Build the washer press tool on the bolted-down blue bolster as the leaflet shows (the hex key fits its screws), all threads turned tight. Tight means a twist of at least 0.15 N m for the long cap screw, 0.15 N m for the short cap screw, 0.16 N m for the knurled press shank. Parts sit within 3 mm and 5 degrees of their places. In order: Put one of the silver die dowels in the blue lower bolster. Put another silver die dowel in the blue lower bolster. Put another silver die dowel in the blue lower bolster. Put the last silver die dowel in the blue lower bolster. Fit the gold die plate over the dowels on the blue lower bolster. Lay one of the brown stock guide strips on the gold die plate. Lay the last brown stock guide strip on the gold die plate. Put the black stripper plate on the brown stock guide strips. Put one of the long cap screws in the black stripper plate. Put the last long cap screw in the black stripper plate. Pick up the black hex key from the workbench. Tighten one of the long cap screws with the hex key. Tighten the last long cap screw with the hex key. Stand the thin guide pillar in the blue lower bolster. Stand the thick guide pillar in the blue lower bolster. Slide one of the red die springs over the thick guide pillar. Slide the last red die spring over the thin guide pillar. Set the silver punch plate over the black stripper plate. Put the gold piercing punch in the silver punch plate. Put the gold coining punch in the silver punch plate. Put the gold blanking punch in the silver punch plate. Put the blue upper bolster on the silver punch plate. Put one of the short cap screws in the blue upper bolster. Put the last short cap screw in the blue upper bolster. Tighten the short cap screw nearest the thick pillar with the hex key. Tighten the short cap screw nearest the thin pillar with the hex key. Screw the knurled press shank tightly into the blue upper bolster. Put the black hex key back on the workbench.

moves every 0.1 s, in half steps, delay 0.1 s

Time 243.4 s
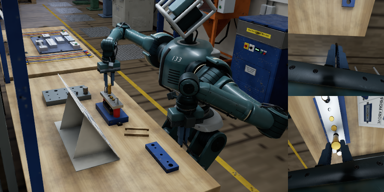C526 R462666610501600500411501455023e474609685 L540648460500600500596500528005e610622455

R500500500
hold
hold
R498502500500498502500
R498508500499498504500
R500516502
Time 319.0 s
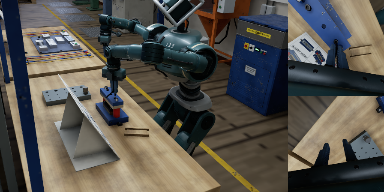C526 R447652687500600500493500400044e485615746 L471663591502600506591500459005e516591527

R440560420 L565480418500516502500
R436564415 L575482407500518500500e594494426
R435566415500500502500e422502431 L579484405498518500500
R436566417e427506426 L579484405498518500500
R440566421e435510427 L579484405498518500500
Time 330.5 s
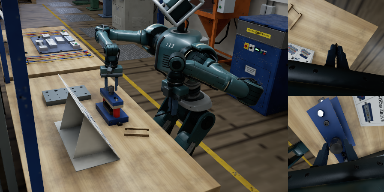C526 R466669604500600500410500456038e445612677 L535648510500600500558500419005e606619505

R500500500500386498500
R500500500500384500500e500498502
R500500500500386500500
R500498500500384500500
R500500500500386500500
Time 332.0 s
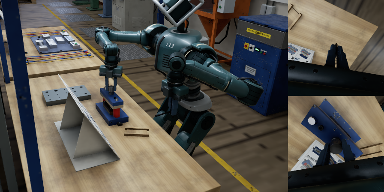C526 R465669604500600500600499491029e445614677 L535648510500600500558500419005e606619505

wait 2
R500500500500546500500
R500500500500594500500
R500500500500614500500
R500500500500614500500e500494500
R500500500500614502500
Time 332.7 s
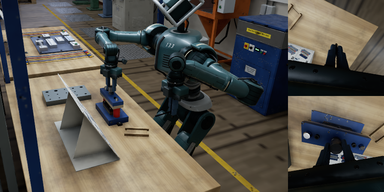C526 R465669604501600500568499426029e445614677 L535648510500600500558500419005e606619505

R500500500500616502500
R500500500500614502500
R500500500500614502500
R500500500500616502500e500492500
R500500500500614502500 Le498506500
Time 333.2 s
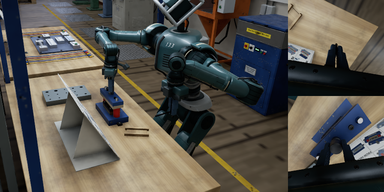C526 R466669604501600499471500404029e445613677 L535648510500600500558500419005e606619505

R500500500500616502500
R500500500500616502500e500494500
R500500500500614502500
R500500500500614502500
R500500500502616502500
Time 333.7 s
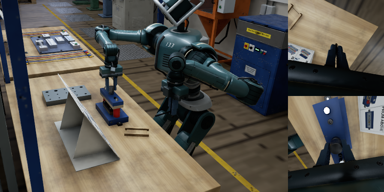C526 R466669604501600499403501477029e445612677 L536648510500600500558500419005e606619505

R500500500502616502500e500490498
R500500500500614502500
R500500500500614502500
R500500500500614502500
R500500500500614502500
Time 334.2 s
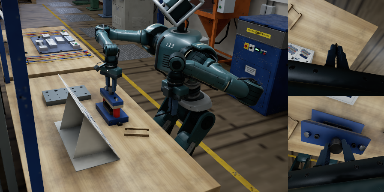C526 R465669604501600499431501572029e445611677 L535648510500600500558500419005e606619505

R502500500502616502500e500490498
R502500500502616502500
R502500500502614502500
R502500500500614500500
R502500500500616500500
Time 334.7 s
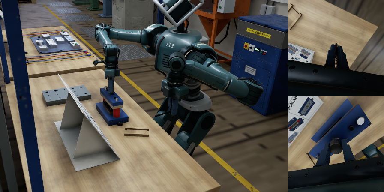C526 R465669604500600499528500596029e445610677 L535648510500600500558500419005e606620505

R502500500500606500510e503488496
R502500500500568500509
hold
hold
R498500500500492500500
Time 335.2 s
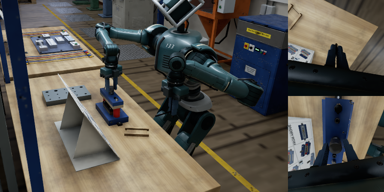C526 R466669604500600500571500570038e445608677 L536648510500600500558500419005e606620505

R498500500500454500500
R500500500502412500500
R500500500502390500500
R500500498500386500500
R500500500500386498500
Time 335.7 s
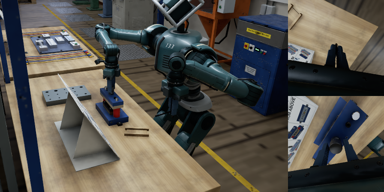C526 R466669604500600500506500600038e445610677 L536648510500600500558500419005e606620505

R500500502500384498500
R500500500500386500500e500498500
R500500500500386500500
R500500500500386500500
R500502500500386498500
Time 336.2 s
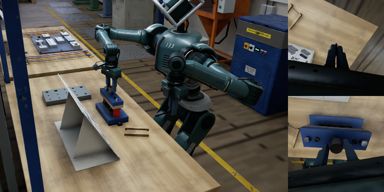C526 R466669604500600500417500556038e445611677 L536648510500600500558500419005e606620505

R500500500500386498500
R500500500500386500500
R500500500500384500500
R500500500500384500500e500498502
R500500500500386500500
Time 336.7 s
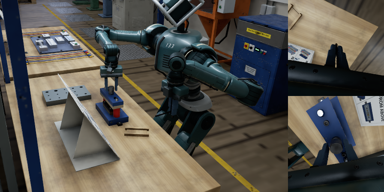C526 R466669604500600500410500457038e445612677 L535648510500600500558500419005e606620505

R500500500500386498500
R500500500502384498500
R500500500500386500500
R500500500500386500500
R500500500500386500500
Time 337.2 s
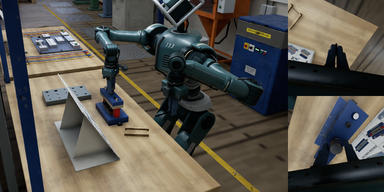C526 R466669604500600500492500400038e445614677 L536648510500600500558500419005e606620505

R500500500500386498500e500498500
R500500500500384498500
R500500500500386500500
R500500500500386500500
R500500500502386500500
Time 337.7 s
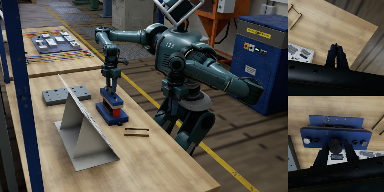C526 R466669604501600499581499442038e445614677 L536648510500600500558500419005e606619505

R500500500502392500462
R500500500500432500500
R500500500500474500500
hold
hold
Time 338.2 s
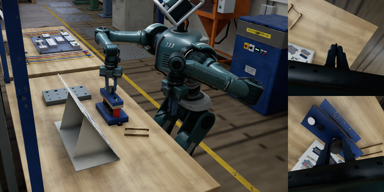C526 R465669604500600500599500490029e445615677 L535648510500600500558500419005e606619505

hold
R500500500500500500500
R500500500500508500500
R500500500500546500500
R500500500500588500500e500494502
R500500500500610500500
R500500500500614502500
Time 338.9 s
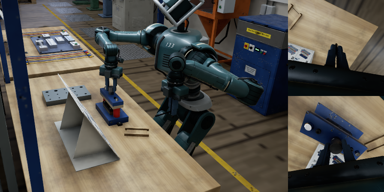C526 R465669604501600500587499450029e445614677 L535648510500600500558500419005e606619505

R500500500500614502500
R500500500500614502500e500494502
R500500500500614502500
R500500500500614502500
R500500500500614502500
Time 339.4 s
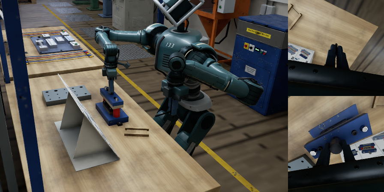C526 R465669604501600500501500400029e445614677 L536648510500600500558500419005e606619505

R500500500500616502500
R500500500500614502500e500492500
R500500500502614502500 Le498504500
R500500500502614502500
R500500500502614502500e500492498
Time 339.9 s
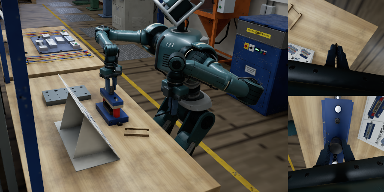C526 R465669604501600500414501448029e445613677 L536648510500600500558500419005e606620505

R500500500500614502500
R500500500500616502500
R500500500500614502500
R500500500502614502500
R500500500502614502500e500490498
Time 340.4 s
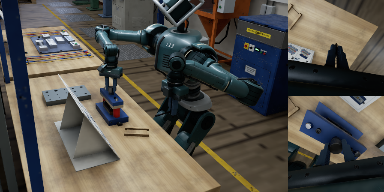C526 R465670604501600499412501548029e445612677 L535648510500600500558500419005e606620505

R500500500502614502500
R500500500502616502500
R500500500502614502500
R500500500502614502500
R500500500502614502500
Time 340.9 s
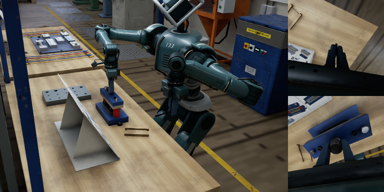C526 R465670604501600499496501600029e445611677 L536648510500600500558500419005e606620505

R500500500502614502500e500490498
R502500500500608502510
R500500500500570500509
hold
R498500500502504500500
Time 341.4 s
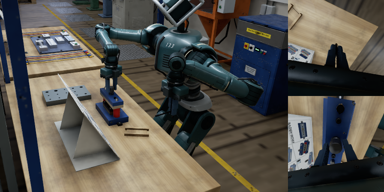C526 R466670604501600499571500571038e445610677 L536648510500600500558500419005e606620505

R500500500502492500500
R500500500500454500500
R500500500500412500500
R500500500500390500500
R502500500500386500500e500500500
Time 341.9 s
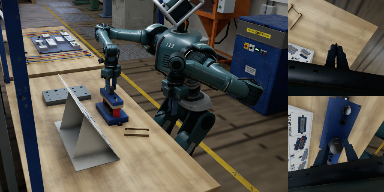C526 R465670604500600500536500593038e445611677 L536648510500600500558500419005e606620505

R500500500500386500500
R500500500500386500500
R500500500500384498500
R500500500500384498500
R500500500500386500500
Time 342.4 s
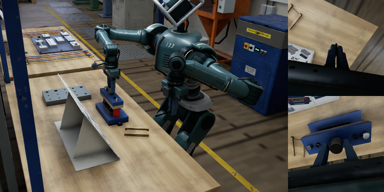C526 R466670604501600500437501578038e445612677 L536648510500600500558500419005e606620505

R500500500500386500500e500498502
R500500500500386500500
R500500500500386500500
R500500500500384500500
R500500500500384500500
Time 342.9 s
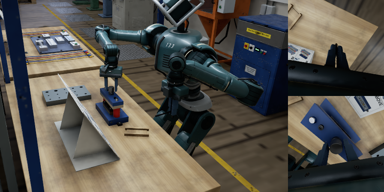C526 R466670604500600500401500486038e445612677 L536648510500600500558500419005e606620505

R500500500500384500500
R500500500502386498500
R500500500502386498500e501496496
R500500500500386500500
R500500500500386500500
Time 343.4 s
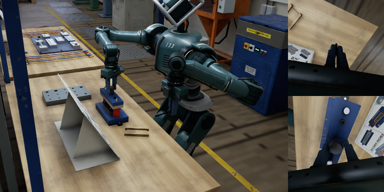C526 R466670604501600500463500407038e445613677 L536648510500600500558500419005e606620505

R500500500500386500500
R500500500500386498500
R500500502500386498500
R500500500500386500500
R500500500500386500500e500498500
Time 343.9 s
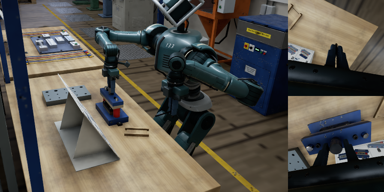C526 R465670604501600500560499420038e445615677 L536648510500600500558500419005e606620505

R500500500502384500500
R500500500502394500462
R500500500500432500500
R500500500500474500500
hold
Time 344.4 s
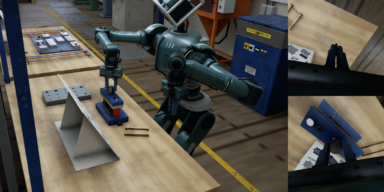C526 R465670604500600500600500490030e445615677 L535648510500600500558500419005e606620505

hold
hold
R500500500500546500500
R500500500500592500500
R500500500500614500500e500494502
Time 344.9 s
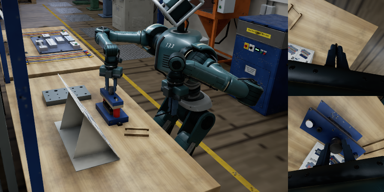C526 R465670604500600500592500460029e445615677 L536648510500600500558500419005e606620505

R500500500500614500500
R500500500500614502500
R500500500500614502500
R500500500500614502500
R500500500500614502500
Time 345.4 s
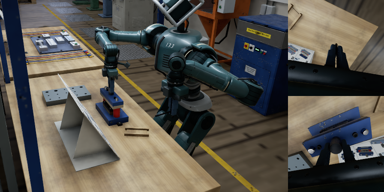C526 R465670604501600500512500401029e445614677 L535648510500600500558500419005e606620505

R500500500500616502500e500494502
R500500500500616502500
R500500500500614502500
R500500500500614502500
R500500500500614502500e500492500
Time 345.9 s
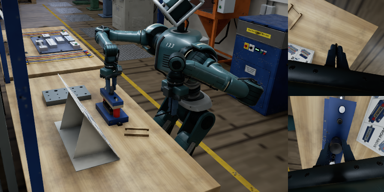C526 R465670604501600499421501439029e445613677 L535648510500600500558500419005e606620505

R500500500502616502500
R500500500502614502500
R500500500502614502500
R500500500500614502500e500494500
R500500500500614502500 Le498506500
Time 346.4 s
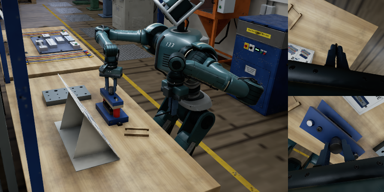C526 R465670604501600499408501538029e445612677 L535648510500600500558500419005e606619505

R500500500502614502500e500492500
R500500500502616502500
R500500500502616502500
R500500500500618502500
R500500500500618502500
